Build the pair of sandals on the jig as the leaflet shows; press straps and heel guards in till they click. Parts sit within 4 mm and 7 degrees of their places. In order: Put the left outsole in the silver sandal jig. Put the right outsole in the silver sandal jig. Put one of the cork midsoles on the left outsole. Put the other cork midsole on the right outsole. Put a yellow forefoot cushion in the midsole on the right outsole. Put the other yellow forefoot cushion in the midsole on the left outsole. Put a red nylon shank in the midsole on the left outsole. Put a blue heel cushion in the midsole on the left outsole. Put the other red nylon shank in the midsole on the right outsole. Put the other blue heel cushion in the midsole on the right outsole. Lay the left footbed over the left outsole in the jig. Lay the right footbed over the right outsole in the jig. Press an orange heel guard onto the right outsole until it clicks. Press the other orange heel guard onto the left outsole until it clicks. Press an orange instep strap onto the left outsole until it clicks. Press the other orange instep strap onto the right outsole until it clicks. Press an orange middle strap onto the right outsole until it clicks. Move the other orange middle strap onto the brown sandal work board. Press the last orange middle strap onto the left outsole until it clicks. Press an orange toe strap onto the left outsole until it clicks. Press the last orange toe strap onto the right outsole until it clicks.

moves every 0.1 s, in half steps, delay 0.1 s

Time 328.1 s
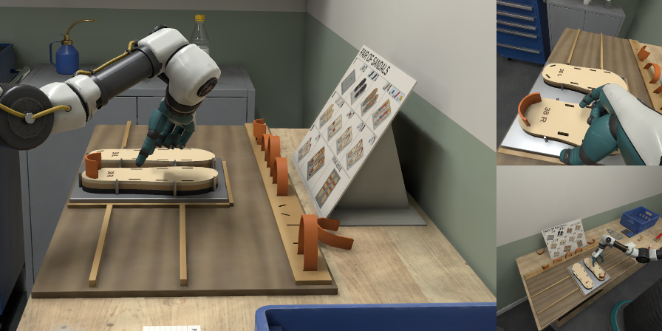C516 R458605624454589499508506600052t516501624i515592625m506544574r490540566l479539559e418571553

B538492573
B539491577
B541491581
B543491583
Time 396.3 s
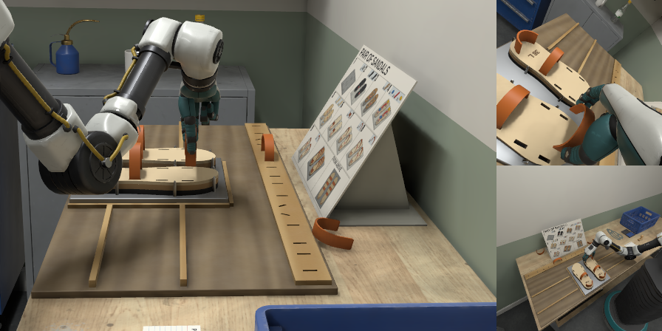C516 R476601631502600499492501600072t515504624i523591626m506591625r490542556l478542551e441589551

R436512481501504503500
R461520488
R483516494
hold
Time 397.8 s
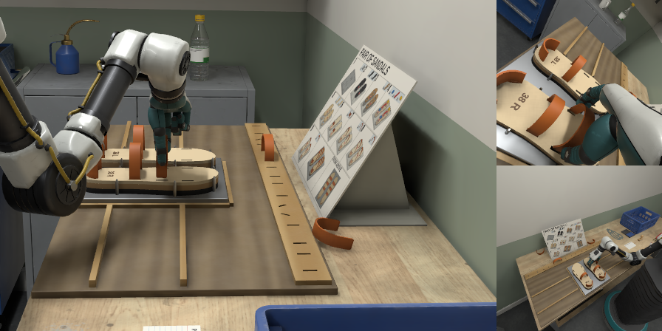C516 R465606627503600500492500600072t515504624i523591626m506591625r490542556l478542551e428596547

hold
hold
hold
R497498501
R499498502
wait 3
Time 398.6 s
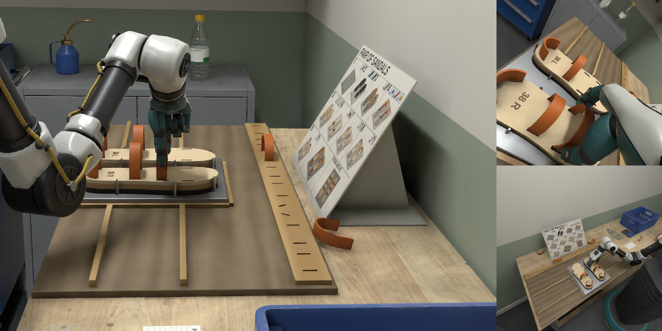C516 R465606627503600500492500600072t515504624i523591626m506591625r490542556l478542551e428596547

hold
R496496498
hold
R497500496
R496504498
R498506499
R498504499
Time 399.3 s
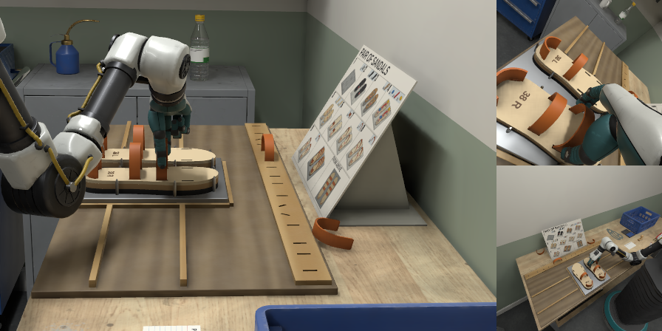C516 R465607627503600500492500600072t515504624i523591626m506591625r490542556l478542551e428596546

R498506499
R498508499
R497508501
R497508501
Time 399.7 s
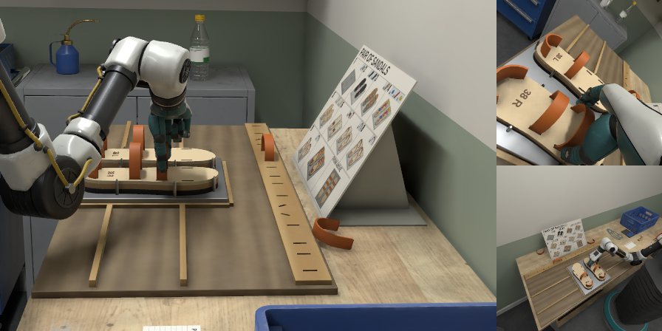C516 R465609627503600500492500600072t515504624i523591626m506591625r490542556l478542551e427596546

R496510500t502524499m499486498r500501500
R496510498
R496510498
R498506499
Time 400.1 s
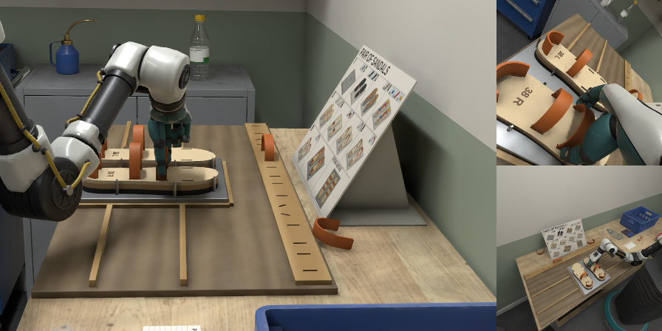C516 R465611627503600500492500600072t516504625i523591626m506590625r490543556l478542551e427597545

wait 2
Rt500528497i500489500m500485498
R498502499t501540494i500482500m500479497
R498506499t501541493m500478496
R497512501t501542492i499480499m500477496
R497516501
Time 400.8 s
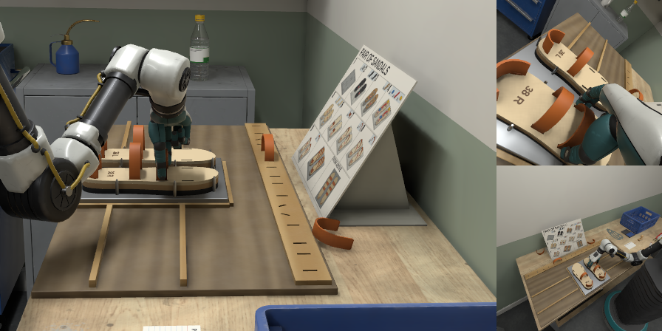C516 R465612627503600501492500600071t516504625i524591626m506590625r490543556l478542551e427597544

R496520500500500500500
R498524499
R498528499
R498532499
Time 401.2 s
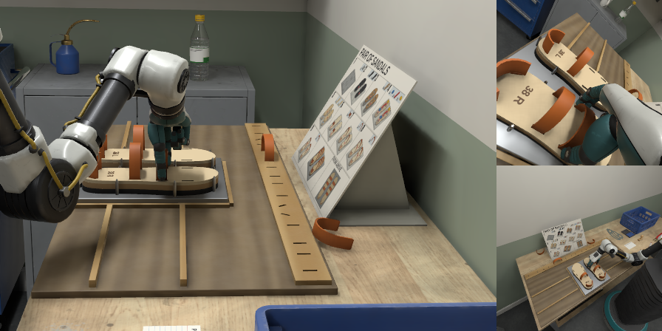C516 R465612627504600502493499600071t515504624i523590625m506590625r490543556l478542551e426597544

R498536499
R498538499
hold
R502500505500500500500
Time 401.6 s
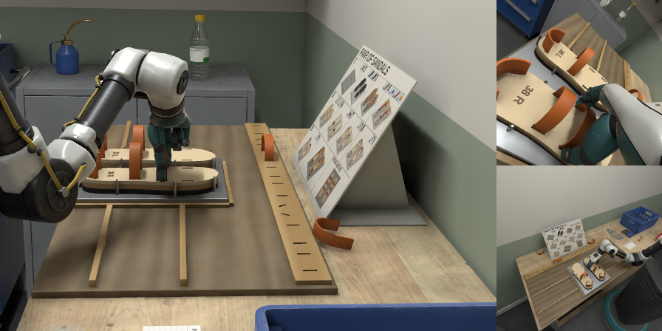C516 R465613627504600502493498600071t515503624i523590625m506590625r490543556l478542551e426597544

hold
R500502504500500500500
hold
hold
